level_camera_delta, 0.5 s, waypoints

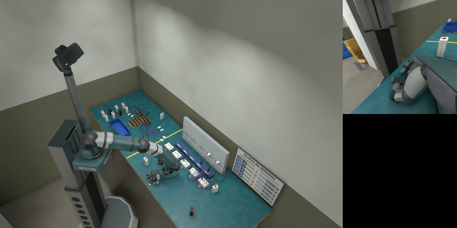R -139 1612 1075, -44 64 -62, -81 0 58, 18, tips 17 24 107, 17 70 107, 6 44 74. Base. Camera 1617, 1 65 76, 100 -1 0

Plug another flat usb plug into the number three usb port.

R500508500500500500499t500499501i500500500m500500500 B500500500
